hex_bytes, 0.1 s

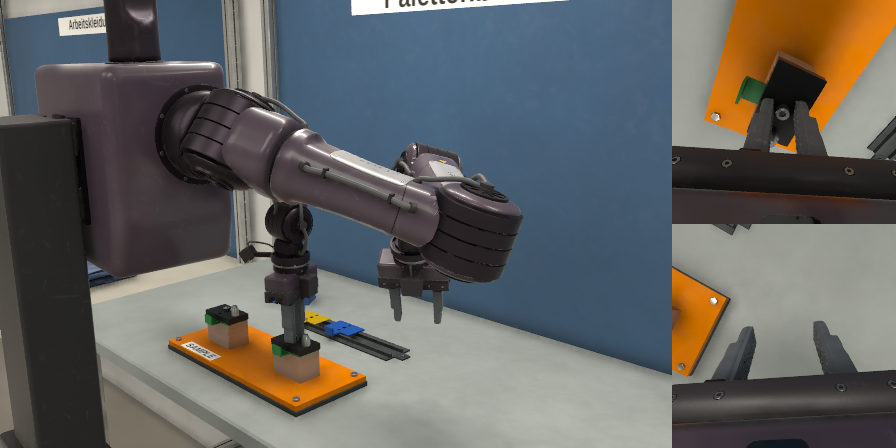R 124 436 1161, 9 92 38, 97 0 -24, 55. L -90 506 1264, 1 100 0, 47 0 88, 19. Base. Camera 605, -1 23 97, 100 3 0

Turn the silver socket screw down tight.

8008008008008008008027FD7FE7FA7EE7FC537D35800800800
